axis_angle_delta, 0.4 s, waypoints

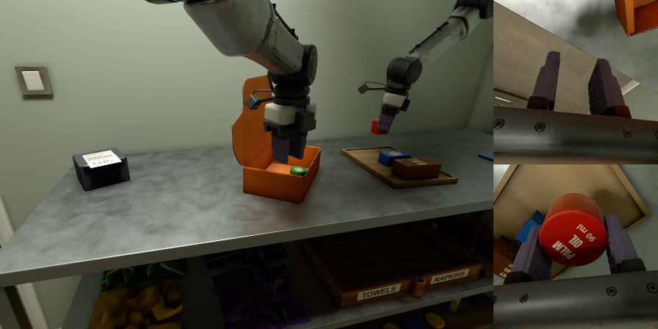R 128 -304 123, 15 8 -99, 51 -86 0, 55. L 40 216 152, 1 0 -100, 1 -100 0, 33. Base. Camera -359 606 347, 76 -54 -37, -58 -81 0

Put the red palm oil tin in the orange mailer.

right position: 3.0 14.2 0.0; rotation: 0.99 0.04 0.16 0.1; gripper: 5.2
left position: 0.0 0.0 0.0
base: 0.0 0.0 0.0
